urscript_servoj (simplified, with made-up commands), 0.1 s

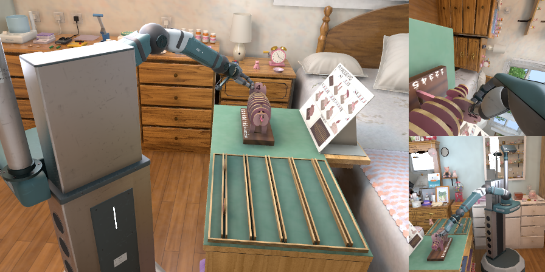R joints 91 63 57 -2 -66, 26 -838 177, -56 -58 -59, 72 -69 0, 0, tips 15 39 125, 20 55 125, 4 55 126. Torso joints 591. Base. Camera -828 334 706, 61 -63 -49, -70 -71 3
servoj([1.5815, 1.0946, 0.9980, -0.0316, -1.1514])
rq_move(254)
set_thumb([0.015, 0.039, 0.125])
set_index([0.020, 0.055, 0.125])
set_middle([0.004, 0.055, 0.126])
set_torso([0.591])
set_base([0.000, 0.000, 0.0000])

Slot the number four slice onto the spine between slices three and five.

rq_move(255)
set_thumb([0.015, 0.055, 0.119])
set_index([0.020, 0.044, 0.121])
set_middle([0.004, 0.048, 0.123])
set_base([0.000, 0.000, -0.0001])
